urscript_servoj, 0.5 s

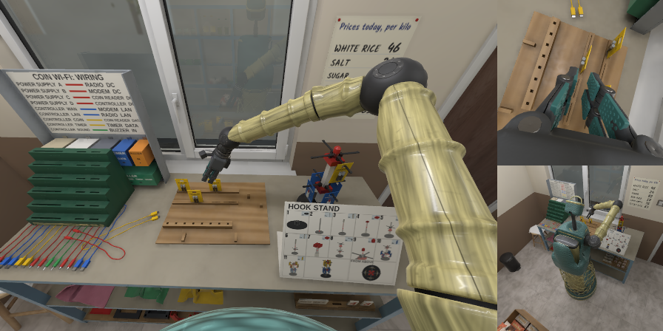R joints 114 12 53 95 -47 -33 -37, 737 189 214, 0 48 -88, 100 3 2, 18. Torso joints 658. Base. Camera 136 2 772, 78 1 -63, 1 -100 0
servoj([1.9960, 0.2012, 0.9202, 1.6538, -0.8122, -0.5840, -0.6505])
rq_move(214)
set_torso([0.658])
set_base([0.000, 0.000, 0.0000])

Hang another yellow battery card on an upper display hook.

servoj([1.9154, 0.0679, 0.9004, 1.5369, -0.8319, -0.5148, -0.6051])
set_base([0.000, 0.000, 0.0002])
